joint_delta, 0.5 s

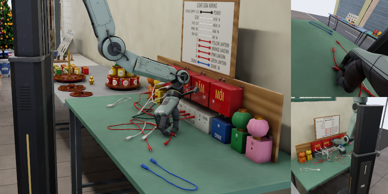R joints -18 12 60 -25 -102 163, 449 -6 -1, 16 -18 -97, -75 -66 0, 0, tips 21 48 127, 24 71 130, 8 54 76, -13 51 68. Torso joints 834. Base. Camera 314 -1598 546, 1 97 -23, 100 -1 2

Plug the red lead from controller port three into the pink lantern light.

R500498506501497499500t505519488i504481489m500500500r500501500 B500500500
